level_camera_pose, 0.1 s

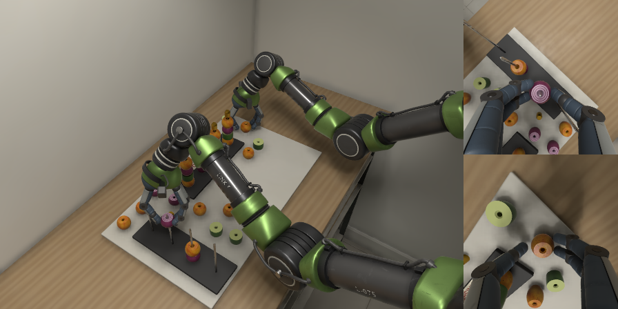R 44 864 996, 0 100 0, 97 0 25, 40, tips 0 -29 145, 12 28 147, -12 28 147. L -157 763 541, 3 94 -34, -100 0 -8, 26, tips 0 22 145, 12 -19 147, -12 -22 147. Base. Camera 900, 0 71 70, 100 0 0
R511716499500600500597500525040t500500500i500500500m500500500 L461691385503594466400500492026t500500500i500500500m500500500 B500500500

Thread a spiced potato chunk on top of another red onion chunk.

R511717499500600500597500525031t500505500i500495500m500494500 L461705385503594466400500492011t500492498i500505499m500508498
